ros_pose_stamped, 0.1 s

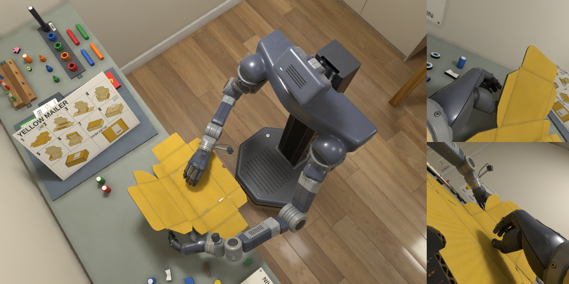R 515 -53 904, 77 30 -56, 41 43 80, 11, tips 13 35 124, 21 61 125, 4 60 125, -12 61 122, -28 63 109. L 686 82 974, 10 -95 -31, -99 -9 -6, 26, tips 18 -28 124, 21 -69 125, 4 -69 125, -12 -69 122, -28 -71 109. Base. Camera 599 329 2372, -16 -30 -94, -80 59 -5
right_pose: {position: {x: 0.5154, y: -0.0529, z: 0.9042}, orientation: {x: 0.400, y: 0.787, z: 0.351, w: 0.311}}
right_gripper: {position: 0.0107}
right_thumb: {thumb_x: 0.0130, thumb_y: 0.0347, thumb_z: 0.1242}
right_index: {index_x: 0.0208, index_y: 0.0606, index_z: 0.1252}
right_middle: {middle_x: 0.0044, middle_y: 0.0602, middle_z: 0.1252}
right_ring: {ring_x: -0.0121, ring_y: 0.0610, ring_z: 0.1215}
right_little: {little_x: -0.0278, little_y: 0.0627, little_z: 0.1091}
left_pose: {position: {x: 0.6864, y: 0.0816, z: 0.9740}, orientation: {x: 0.585, y: -0.559, z: 0.451, w: 0.377}}
left_gripper: {position: 0.0261}
left_thumb: {thumb_x: 0.0176, thumb_y: -0.0275, thumb_z: 0.1243}
left_index: {index_x: 0.0209, index_y: -0.0685, index_z: 0.1255}
left_middle: {middle_x: 0.0042, middle_y: -0.0687, middle_z: 0.1254}
left_ring: {ring_x: -0.0121, ring_y: -0.0685, ring_z: 0.1215}
left_little: {little_x: -0.0277, little_y: -0.0708, little_z: 0.1091}
base: {forward: 0.0000, left: 0.0000, turn_left: 0.000}

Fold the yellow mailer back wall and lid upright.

right_pose: {position: {x: 0.5177, y: -0.0533, z: 0.8925}, orientation: {x: 0.402, y: 0.791, z: 0.345, w: 0.306}}
right_gripper: {position: 0.0429}
right_thumb: {thumb_x: 0.0181, thumb_y: 0.0020, thumb_z: 0.1257}
right_index: {index_x: 0.0216, index_y: 0.0605, index_z: 0.1252}
right_middle: {middle_x: 0.0044, middle_y: 0.0602, middle_z: 0.1253}
right_ring: {ring_x: -0.0121, ring_y: 0.0609, ring_z: 0.1215}
right_little: {little_x: -0.0278, little_y: 0.0626, little_z: 0.1091}
left_pose: {position: {x: 0.6610, y: 0.0796, z: 0.9768}, orientation: {x: 0.605, y: -0.540, z: 0.452, w: 0.372}}
left_gripper: {position: 0.0355}
left_thumb: {thumb_x: 0.0181, thumb_y: -0.0205, thumb_z: 0.1243}
left_index: {index_x: 0.0209, index_y: -0.0700, index_z: 0.1255}
left_middle: {middle_x: 0.0042, middle_y: -0.0702, middle_z: 0.1253}
left_ring: {ring_x: -0.0121, ring_y: -0.0706, ring_z: 0.1215}
left_little: {little_x: -0.0277, little_y: -0.0724, little_z: 0.1091}
